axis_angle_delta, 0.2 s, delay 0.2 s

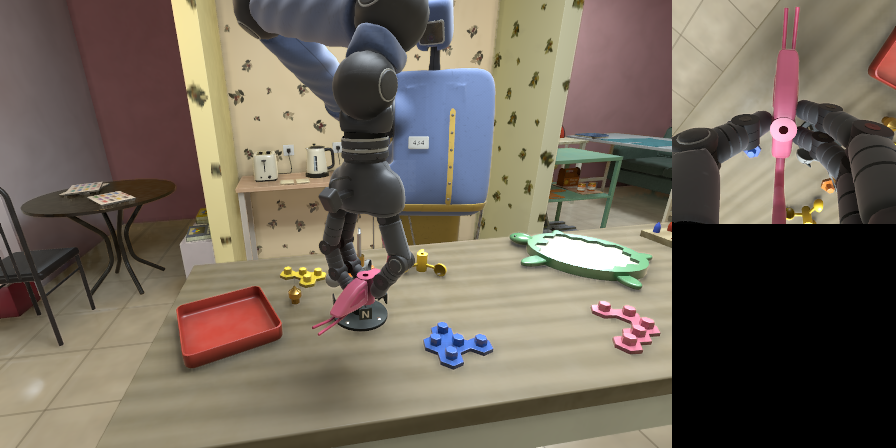R 905 -183 150, -1 0 -100, -55 -84 1, 19, tips 0 -23 176, 15 20 178, -15 18 178. Camera 1355 -153 403, -93 -14 -34, -14 99 -4

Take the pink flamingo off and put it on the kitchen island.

position: 2.2 0.3 -8.4; rotation: 0.03 -0.12 -0.99 5.9; gripper: 0.5; thumb: 0.0 0.9 -0.3; index: 0.0 -0.7 -0.2; middle: 0.0 -0.7 -0.2
